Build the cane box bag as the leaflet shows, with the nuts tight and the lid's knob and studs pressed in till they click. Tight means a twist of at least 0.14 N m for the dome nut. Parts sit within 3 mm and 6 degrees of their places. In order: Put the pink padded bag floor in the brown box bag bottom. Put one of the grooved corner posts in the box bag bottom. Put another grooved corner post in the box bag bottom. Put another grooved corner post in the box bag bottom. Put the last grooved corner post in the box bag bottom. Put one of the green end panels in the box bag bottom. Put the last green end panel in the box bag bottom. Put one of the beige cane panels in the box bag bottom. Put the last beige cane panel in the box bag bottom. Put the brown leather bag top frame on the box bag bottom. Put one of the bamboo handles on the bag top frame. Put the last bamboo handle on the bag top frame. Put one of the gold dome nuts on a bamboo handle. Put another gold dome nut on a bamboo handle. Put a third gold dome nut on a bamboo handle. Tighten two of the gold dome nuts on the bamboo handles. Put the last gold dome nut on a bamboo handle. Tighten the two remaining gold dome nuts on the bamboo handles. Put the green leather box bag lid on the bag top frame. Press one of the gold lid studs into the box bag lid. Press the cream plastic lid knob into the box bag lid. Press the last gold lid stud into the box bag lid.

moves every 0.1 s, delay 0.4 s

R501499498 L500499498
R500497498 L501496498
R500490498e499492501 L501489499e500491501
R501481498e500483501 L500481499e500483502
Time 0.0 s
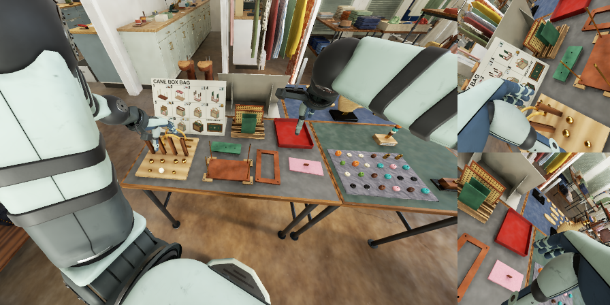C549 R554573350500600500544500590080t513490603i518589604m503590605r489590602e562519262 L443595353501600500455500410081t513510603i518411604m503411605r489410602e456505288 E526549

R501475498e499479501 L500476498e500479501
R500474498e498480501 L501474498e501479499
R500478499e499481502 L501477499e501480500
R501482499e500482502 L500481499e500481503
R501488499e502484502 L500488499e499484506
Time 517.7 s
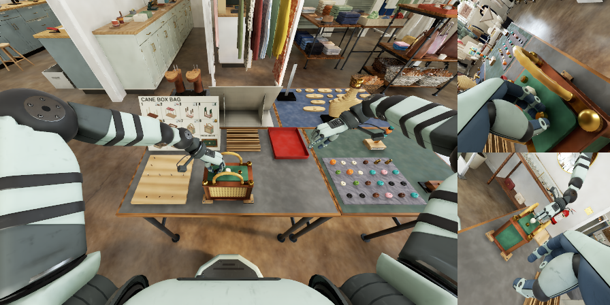C551 R580606350482598498402482488017t513518604i513561606m505536562r492534556e601545286 L485631338500600500400500498008t512470604i520451604m505450605r491464547e425536300 E500550

L499502499
L499503499
hold
L499500499
hold
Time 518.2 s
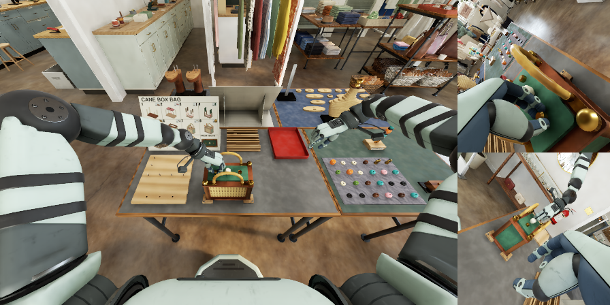C551 R581606350482598498402482488017t513518604i513561606m505536562r492534556e601545287 L485632339500600500400500498008t512470604i520451604m505450605r491464547e425537300 E500550

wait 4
Lt500490497i499504499m500506497
Lt500498500i500501500m500501500
Lt500501500i500499500m500499500
hold
Lt500501500i500499500m500499500
Li500499500m500499500
Lt500504500i500496500m500496500
Lt500505500i500495500m500495500
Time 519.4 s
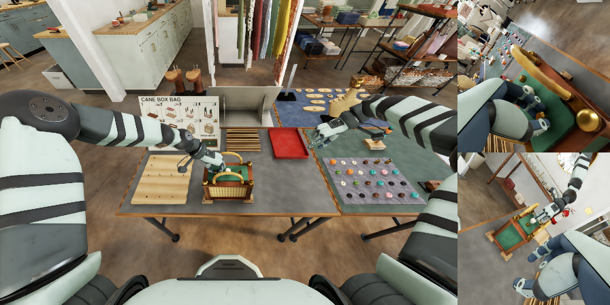C551 R580606350482598498402482488017t513518604i513561606m505536562r492534556e601545287 L485632338500600500400500498010t512472604i520450605m505448605r491464547e425537300 E500550

Lt500506500i500497500
Li500499500m500498500
Lt500504500i500501500
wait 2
L499499499
hold
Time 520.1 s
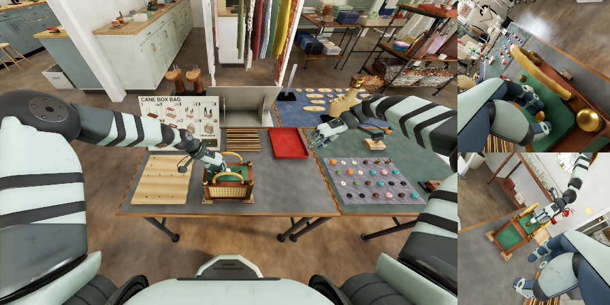C551 R580606350482598498402482488017t513518604i513561606m505536562r492534556e601545286 L485632338500600500400500498019t512476604i520445605m505444605r491464547e425537300 E500550

Lt500499500
Lm500501500r500500501
hold
Li500499500r500501504
Li500498500r500502505
L496495499t500504500i500495500m501496500r500502505
L489483499t500507501i500492501m501492501r500501505
L477476499501499500500t500510501i500489501m501489501
L459482499t500512500i500488500m500489500
L446489501500501500500t500509500m500492500
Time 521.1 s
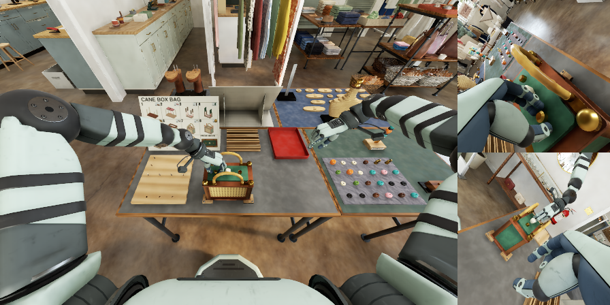C551 R580606350482598498402482488017t513518604i513561606m505536562r492534556e601545286 L485632338500600500400500498020t512477604i520445605m505444605r492465550e425537300 E500550

L443490504499502498500r500500501
L444488508500503496500i500498500m500498500
L445485511500505496500
L446482513499506495500
L447481513499505495500
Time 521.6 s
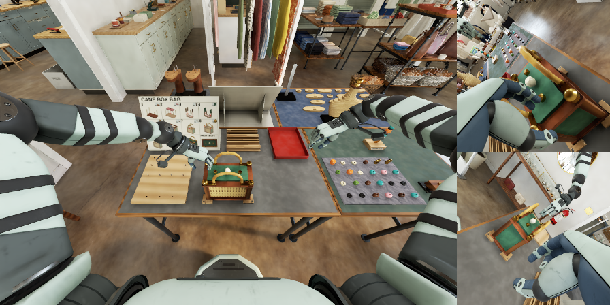C551 R580606350482598498402482488017t513518604i513561606m505536562r492534556e601545287 L469623339500600501400500498046t512490604i520431605m505431605r492466555e415532292 E500550

L447482512500505495500
L447482513500505495500
L451483512499505495500
L461487509499504496500
L473491505499503498500
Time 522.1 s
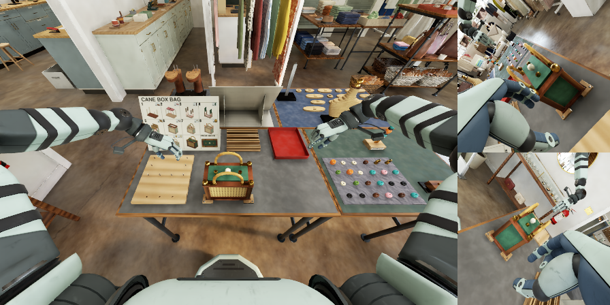C551 R581606350482598498402482488017t513518604i513561606m505536562r492534556e601545286 L439615345509600499401509506050t512492604i520429605m505429605r492466556e402536286 E500550

L488495501500501499500
L498498499
hold
hold
hold
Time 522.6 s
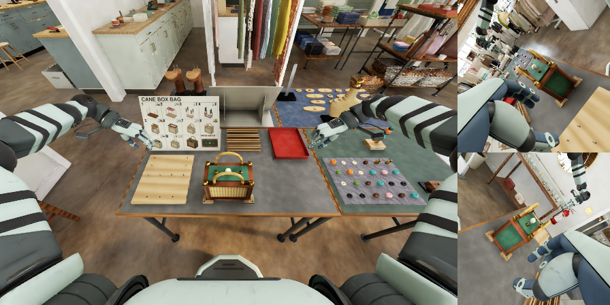C551 R581606350483598498402483488017t513518604i513561606m505536562r492534556e601545286 L416607351517599497403517515050t512492604i520429605m505429605r492466556e397548288 E500550

hold
L502499499
L503499498
L502499498
hold
hold
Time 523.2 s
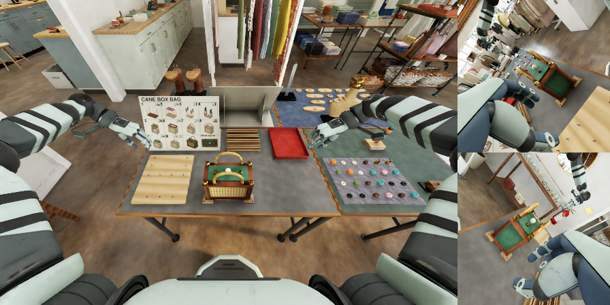C551 R581606350483598498402482488017t513518604i513561606m505536562r492534556e601545286 L416607352517598498403517514050t512492604i520429605m505429605r492466556e396549288 E500550

hold
hold
hold
hold
hold
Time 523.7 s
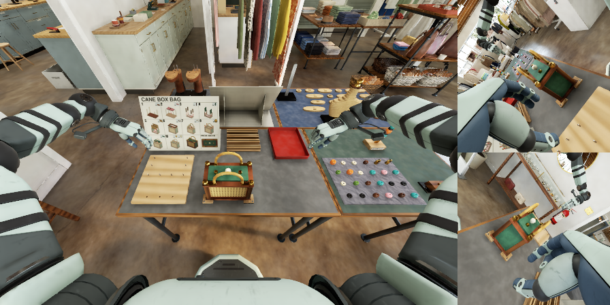C551 R581606350483598498402482488017t513518604i513561606m505536562r492534556e601545286 L416607352517598498403517514050t512492604i520429605m505429605r492466556e396549288 E500550

hold
hold
hold
hold
hold
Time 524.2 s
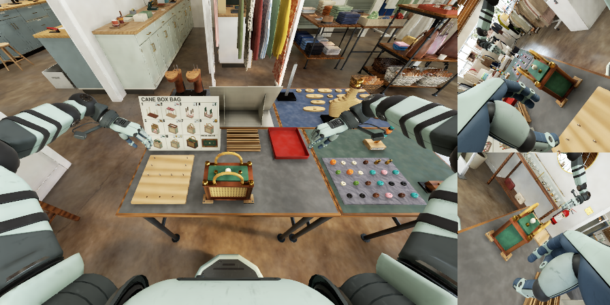C551 R581606350483598498402482488017t513518604i513561606m505536562r492534556e601545286 L416607352517598498403517514050t512492604i520429605m505429605r492466556e396549288 E500550

done
